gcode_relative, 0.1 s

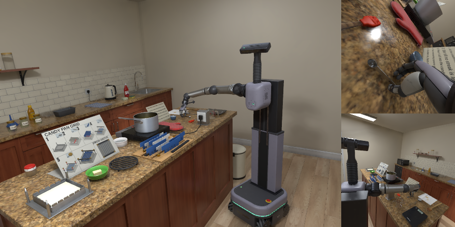R 311 -666 16, -14 -2 -99, 98 14 -14, 24, tips 12 23 104, 19 60 105, 5 58 105, -8 34 55. Base. Camera 1697 1172 657, -54 -81 -26, -82 57 -8

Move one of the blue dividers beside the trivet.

G91 G1 X2.6 Y0.4 Z0.4 A0.0 B0.0 C0.0 S20.9
M100 (index) -0.4 -1.2 -0.2
